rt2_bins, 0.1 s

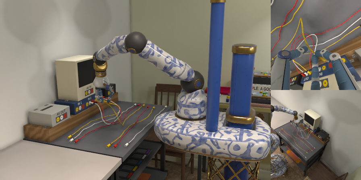R 568 -20 158, 9 -15 -98, 94 34 3, 17, tips 0 -34 147, 7 2 144, -7 2 145. Base. Camera -211 1329 608, 38 -89 -25, -92 -39 -2

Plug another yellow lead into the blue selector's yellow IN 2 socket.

0 133 118 123 126 125 114 252 128 128 128 128 128 128 128 128 128 128 128 128
